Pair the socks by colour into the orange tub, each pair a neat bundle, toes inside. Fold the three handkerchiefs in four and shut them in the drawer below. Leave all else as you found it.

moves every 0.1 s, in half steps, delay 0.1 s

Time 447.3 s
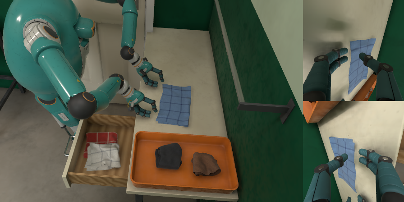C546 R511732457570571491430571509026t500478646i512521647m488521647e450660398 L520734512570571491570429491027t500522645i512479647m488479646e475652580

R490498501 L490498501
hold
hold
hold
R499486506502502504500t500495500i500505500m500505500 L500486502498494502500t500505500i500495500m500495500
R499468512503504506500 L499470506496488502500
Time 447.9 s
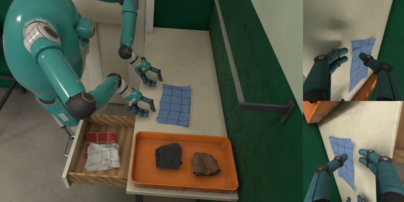C546 R510732458570571491429570509027t500477646i512521647m488521647e450660398 L518734513570571491571430492027t500523645i512479647m488478646e475651581

R499450516505506510500 L501454512492480503500
R496440520507508513500i500502500 L501446516489474507500m500499500
R496442524509510515500 L501446514489472507500
R496456526509510515500 L501456516489470507500
R496470528509510515500 L500466518489470507500
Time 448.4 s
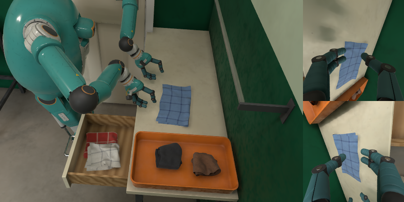C546 R509718463561579491423561519036t500473646i512526647m488526647e454652399 L518721516567574500573433514036t500527646i512474647m488474647e475645584

R495480530509510515500 L502474518489470507500
R495486530509510515500 L502480518487472507500
R493488530507510517500 L502482520487472507500
R495488532509510515500 L502482522489472507500
R495488530509510515500 L502482522489470507500
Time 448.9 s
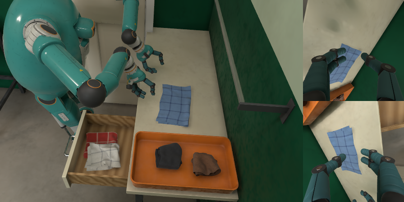C546 R507713472548588493418547532036t500473646i512526647m488526647e460651405 L518714522561579509570442541036t500527646i512474647m488474647e475643587

R495488532509510515500 L502484520489470507500
R495490532509510515500 L502484522489472507500
R493492534509510515500 L502486524489472507500
R493492534509510515500 L502488524489472507500
R493492534509510515500 L502488524489470507500
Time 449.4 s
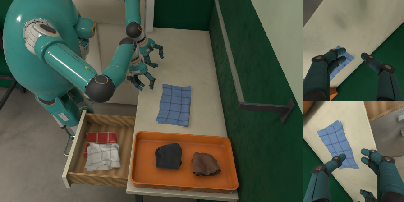C546 R504710482533594498416531545036t500473646i512526647m488526647e466652411 L519710529550585517557453567036t500527646i512474647m488474647e475643591

R493492536509510515500 L502488524489470507500e499492512
R495494538509510515500 L502490526489472507500
R493496538509510515500 L502490526490472505500
R493496538509510515500 L502492526489472507500
R493496540509510515500 L504492528487470507500
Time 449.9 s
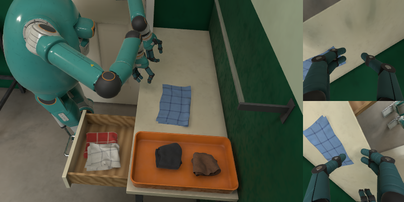C546 R502709491520598503417516554036t500473646i512526647m488526647e471654418 L519707536541589520540463584036t500527646i512474647m488474647e474642595

R492496541509510515500 L502494528487470507500
R492498541509508515500 L502496528489472507500
R493500538507508515500 L504498526492476505500
R493500532507508511500 L502498524492478505500
R494498524505506508500 L500498520494482505500
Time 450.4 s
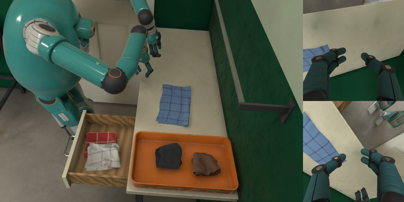C546 R500708503506599510421499562036t500473646i512526647m488526647e475656426 L519706544529594520517475595036t500527646i512474647m488474647e473644601

R496500518503504506500 L501500512496488504500
R499500508
R500500502 L500500502
hold
hold
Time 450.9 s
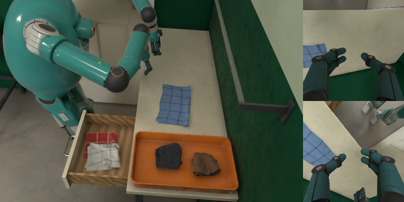C546 R499708505504599511423496563036t500473646i512526647m488526647e476657427 L519706546526595519512477597036t500527646i512474647m488474647e473644602

hold
B501501495
B503502487
B506503477
B509504468
B511505459
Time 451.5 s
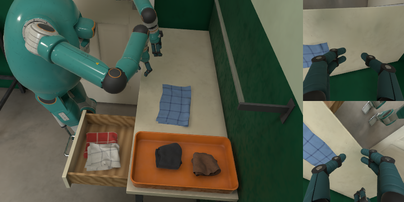C546 R500708501505599511426496567036t500473646i512526647m488526647e472657423 L522706540527594518517477596036t500527646i512474647m488474647e480644598

B513506451
B514507444
B516508438
B518508432
B519508428
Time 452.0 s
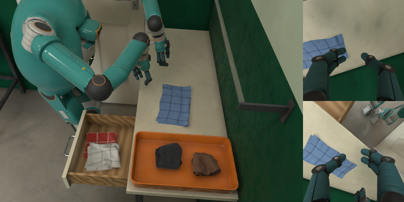C546 R501708483507599510442496581036t500473646i512526647m488526647e456657412 L530706517531594512537477590036t500527646i512474647m488474647e503644581

B520509425
B520509422
B521509421
B521509421
B520509422
